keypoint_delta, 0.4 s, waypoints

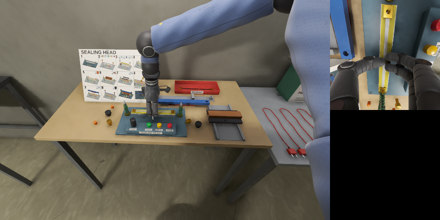R -61 535 549, 0 100 0, -4 0 -100, 1, tips 0 -13 158, 15 11 160, -15 11 160. Base. Head -4 43. Camera 573, 0 69 72, 100 0 0

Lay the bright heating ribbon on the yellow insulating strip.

R500499500500500506500500494t500496500i500504500m500504500
